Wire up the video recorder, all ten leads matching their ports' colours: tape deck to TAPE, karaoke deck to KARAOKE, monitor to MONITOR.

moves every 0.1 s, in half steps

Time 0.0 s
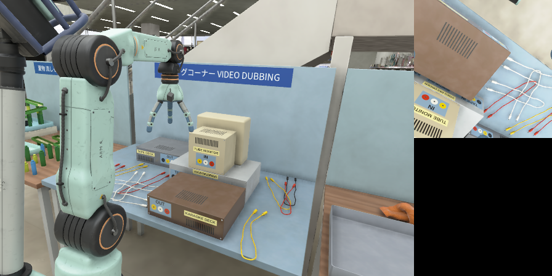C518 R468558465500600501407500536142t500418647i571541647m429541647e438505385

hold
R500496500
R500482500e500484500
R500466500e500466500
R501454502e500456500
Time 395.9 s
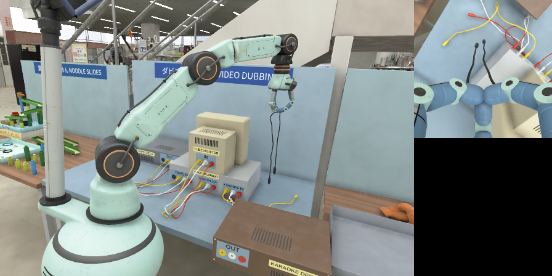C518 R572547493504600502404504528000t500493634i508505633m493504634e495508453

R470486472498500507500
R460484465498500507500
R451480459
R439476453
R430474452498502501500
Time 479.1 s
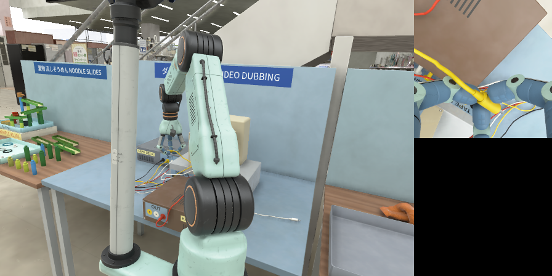C518 R463596492501600501403501522009t500488631i512506631m490504631e495498418

R424532528500442500500
R426532527500444500500
R439528522501454502500
R456520515501468502500
R478508507501484502500
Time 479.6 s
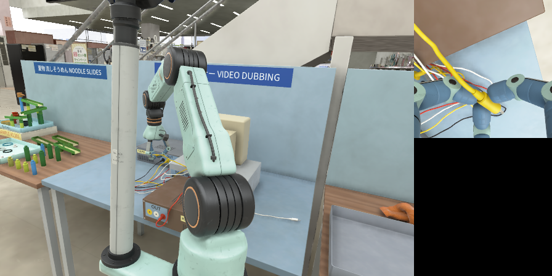C518 R448602498501600501402501482008t500488631i513506631m490504631e485508426

R494502502500494500500
hold
hold
R488496501
R477492502
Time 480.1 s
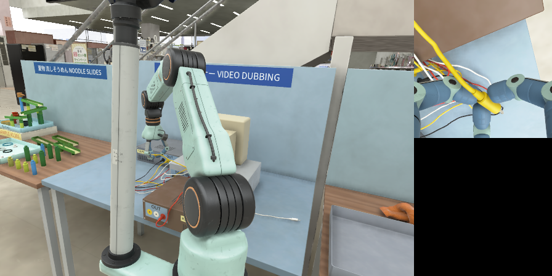C518 R446602498500600501402501480008t500488631i513506631m490504631e484508427

R474490502
R473490500
R474490502
R474492502
hold
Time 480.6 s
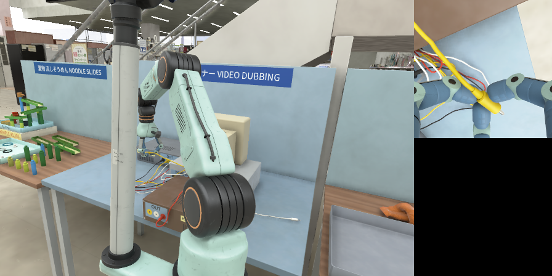C518 R439600498501600501402501480009t500487632i513506631m491504631e480510427

R493498500
R497498500t500508494m508497494
hold
R496498501
R486494501
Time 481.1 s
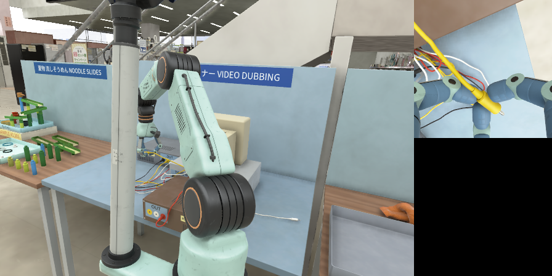C518 R439600499500600501402501480009t500487632i513506631m491504630e480510427

R477490502
R471490501t500508496i487495493m510496494
R471490501
hold
R493496500t500509494i486495492
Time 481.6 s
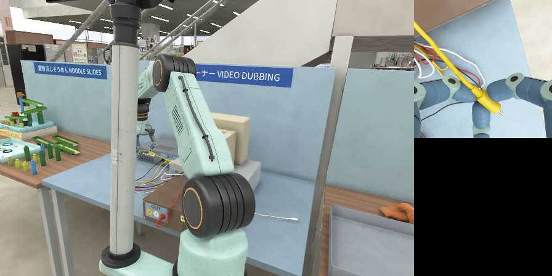C518 R433598499500600501402501480009t500487633i513505632m491503631e477512428

R497498500
hold
R494498499
R486494501
R476492500
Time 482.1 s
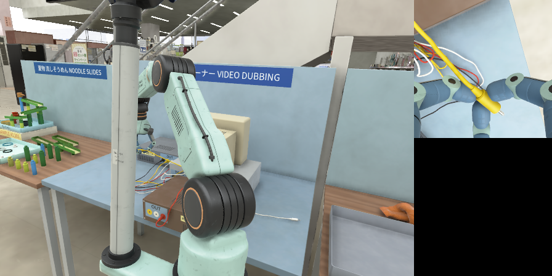C518 R432597499500600501402500480009t500487633i513505632m491503631e476513428

R471490501
R472490503
R481492501
hold
hold
hold
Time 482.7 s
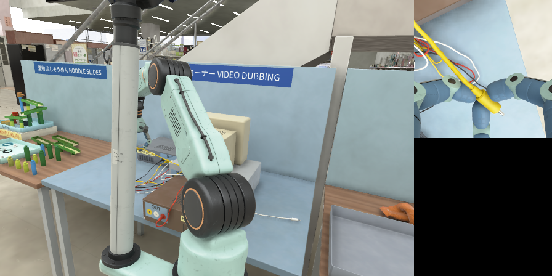C518 R427596499500600501402501480009t500487633i513505632m491503631e474515428

R486496501
R474492502
R471490501
R471490501
R480492500
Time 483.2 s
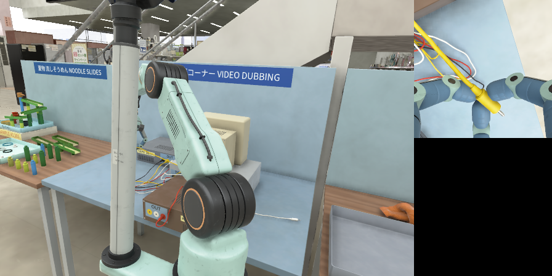C518 R423594500500600501402501480009t500486633i513505632m491503631e471518429

hold
hold
hold
R504514502500496500500
R516534505500490500500
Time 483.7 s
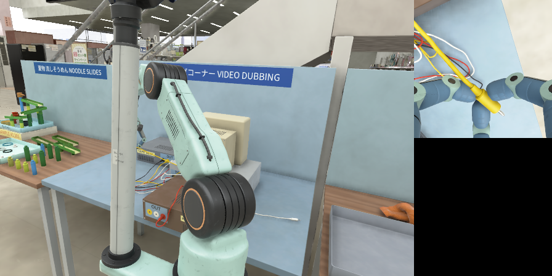C518 R422595500500600501402500479008t500487633i513505632m491503631e471518429

R529554509500484500500
R540570510500478500500
R545578511500476500500
R544578510500476500500
R541578509500476500500t500508495i487493491m511495492
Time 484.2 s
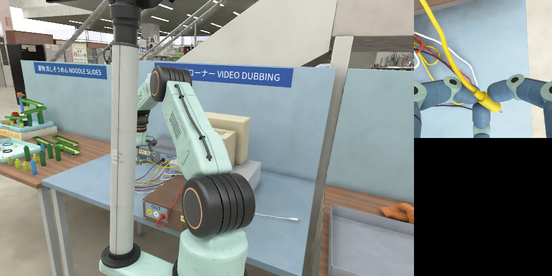C518 R432613503500600501408500460008t500488632i512506633m490504632e474520433

R539580509500478500500
R535582507500478500500
R531582505500480500500
R524578505502488499500
R520574503
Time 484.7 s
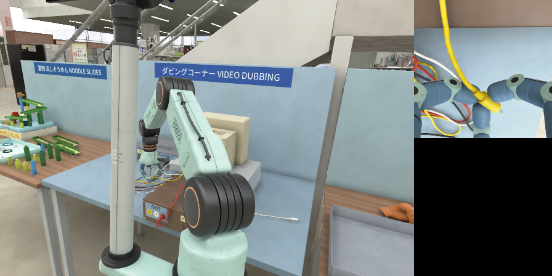C518 R441635505500600500417500444008t500488632i512506632m490504632e476528440

R514560502500500500500
R510548500
R507536500
R506522501
R510512497
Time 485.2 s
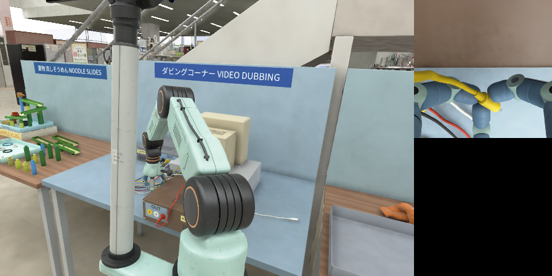C518 R443647505500600500417500444008t500489632i512507632m490504632e476535443

R517504493
R520498490
R521498487
R521498487
R523500483
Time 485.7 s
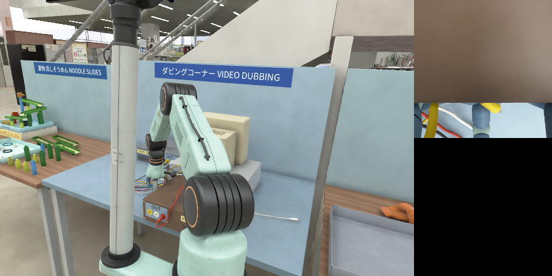C518 R447648503500600501417500444007t500489632i512508633m490504632e479532442

R533500474
R544500463500502500500
R551500458
R553498457501506504500
R549498459
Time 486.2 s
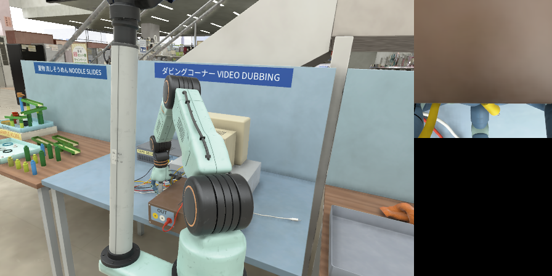C518 R454648497502600500418502443006t500491631i511510633m490502631e483526440

R548498460
R547498459
R547498459502506503500
R548498457
R545500460501508502500
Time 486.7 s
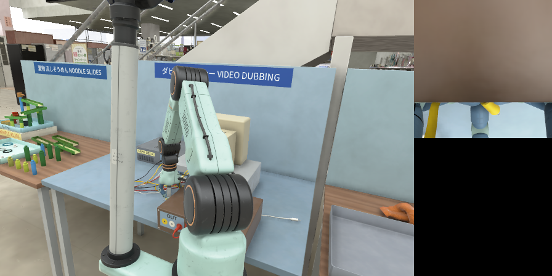C518 R465648488501600500418501443006t500491631i511509633m490502631e488519437

R538500464
R530500470
R522498479
R512498486
R493494498
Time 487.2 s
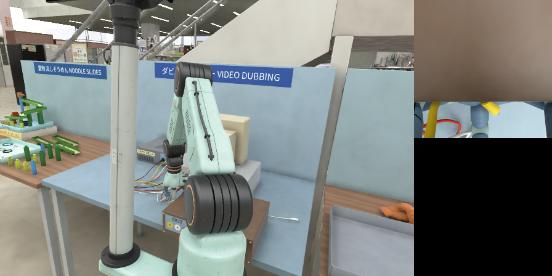C518 R470648484502600499417501444006t500490631i511509633m490502631e490517436

R476490508
R477492509t500505497i489492493m509499495
hold
R500500503501502502500t500505496i489492492
Rm510498494
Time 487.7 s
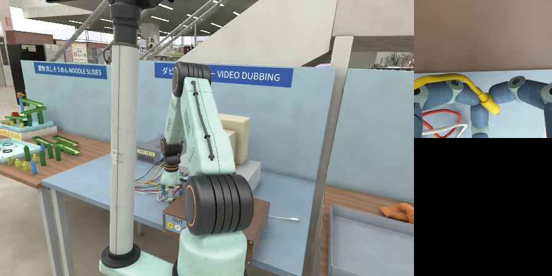C518 R467647485500600500416501446007t500490631i511509633m490502631e489517436

hold
Rt500506496i488491491
hold
hold
R500494500i487491490m511498493
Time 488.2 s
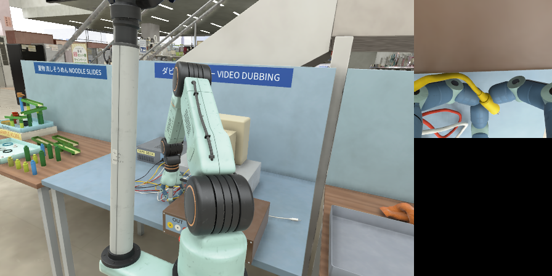C518 R467647485500600501416500446006t500490631i511509633m491502631e489517436

R499486498
R497470500
R496452501
R490432500500502500500
R480414500500506500500
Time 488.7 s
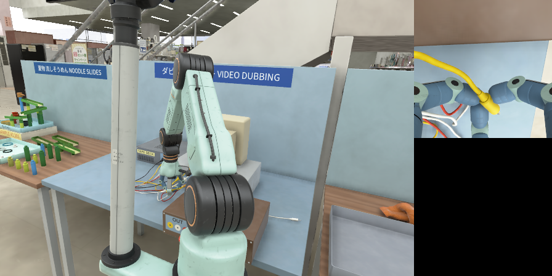C518 R465634485500600501415501447006t500490631i511509633m491501631e490511431

R462404503500510500500
R446404507498514501500
R429414512498518501500
R417426516500522500500
R410462519500522500500
